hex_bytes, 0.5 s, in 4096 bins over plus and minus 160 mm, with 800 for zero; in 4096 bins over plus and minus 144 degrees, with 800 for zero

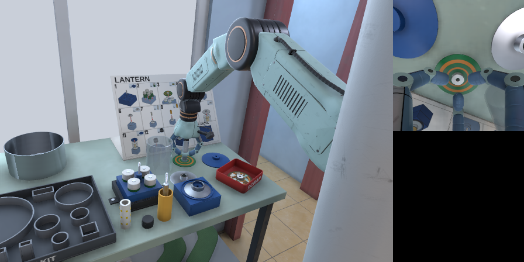R 5 484 836, 0 100 0, -87 0 -50, 33, tips 0 -25 132, 21 12 132, -22 12 132. Camera 503, 4 41 91, 99 -10 0

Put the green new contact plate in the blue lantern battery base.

7FA7FD898800800800C37800800800800800800800800800
